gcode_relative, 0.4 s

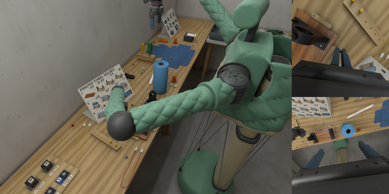R 629 -128 620, 0 0 -100, 0 -100 0, 110. L 692 319 112, -6 16 -99, 93 37 0, 8. Base. Camera 146 1041 1098, 32 -67 -67, -90 -43 -1

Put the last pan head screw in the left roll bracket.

T1 G91 G1 X0.1 Y-0.5 Z-0.1
T2 G91 G1 X-67.1 Y-55.1 Z-13.5 A0.2 B-0.2 C-13.0 S7.0
